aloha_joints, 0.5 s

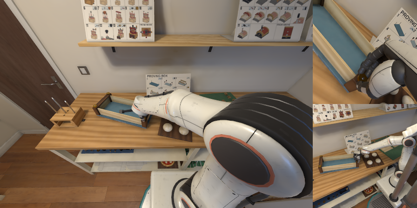R joints -35 0 128 -54 31 61, 511 252 1006, 0 -1 -100, 100 5 0, 18, tips 22 45 177, 34 83 178, 9 86 178, -14 57 90, -30 56 81. Torso joints 544. Base. Head 0 44. Camera 23 158 1615, 72 0 -69, 0 -100 0
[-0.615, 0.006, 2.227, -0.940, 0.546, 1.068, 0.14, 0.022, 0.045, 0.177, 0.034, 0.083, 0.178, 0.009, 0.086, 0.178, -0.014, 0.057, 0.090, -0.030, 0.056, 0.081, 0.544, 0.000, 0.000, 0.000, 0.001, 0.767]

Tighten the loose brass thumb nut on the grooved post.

[-0.733, 0.120, 2.091, -1.101, 0.996, 1.466, 0.01, 0.026, 0.079, 0.164, 0.031, 0.069, 0.172, 0.008, 0.072, 0.171, -0.014, 0.058, 0.083, -0.030, 0.058, 0.075, 0.544, 0.000, 0.000, 0.000, 0.002, 0.767]
